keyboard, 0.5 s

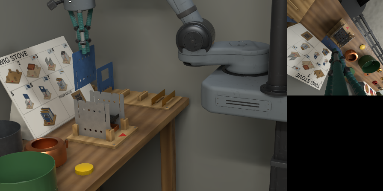R -206 355 1529, 2 100 7, 90 2 -43, 6. Base. Camera 638, -1 32 95, 100 3 0

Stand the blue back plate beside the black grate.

> f11 s14 l1 x6
